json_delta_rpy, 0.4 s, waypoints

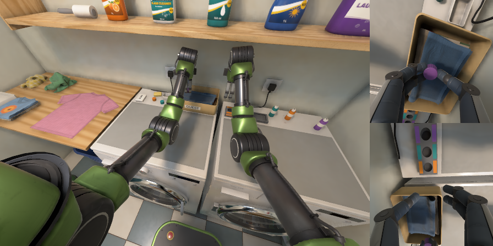R 777 -38 162, 7 1 -100, -100 -5 -7, 46, tips 0 -32 145, 12 31 147, -12 31 147. L 805 192 127, 6 1 -100, 98 21 6, 16, tips 0 18 145, 12 -17 147, -12 -15 146. Base. Camera 114 19 583, 66 19 -73, 27 -96 0

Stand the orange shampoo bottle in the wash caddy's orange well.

{"right": {"position": {"x": -0.3, "y": 0.2, "z": 0.3}, "rotation": {"roll": -0.1, "pitch": 0.0, "yaw": 0.0}, "thumb": {"thumb_x": 0.0, "thumb_y": -0.4, "thumb_z": 0.1}, "index": {"index_x": 0.0, "index_y": 0.4, "index_z": 0.1}, "middle": {"middle_x": 0.0, "middle_y": 0.4, "middle_z": 0.1}}, "left": {"position": {"x": -0.2, "y": 0.2, "z": 0.5}, "rotation": {"roll": -0.1, "pitch": 0.0, "yaw": 0.0}, "grip": 0.01, "thumb": {"thumb_x": 0.0, "thumb_y": -18.3, "thumb_z": -7.2}, "index": {"index_x": 0.0, "index_y": 18.7, "index_z": -7.8}, "middle": {"middle_x": 0.0, "middle_y": 16.6, "middle_z": -6.9}}, "base": {"forward": 0.2, "left": -60.9, "turn_left": -0.1}}
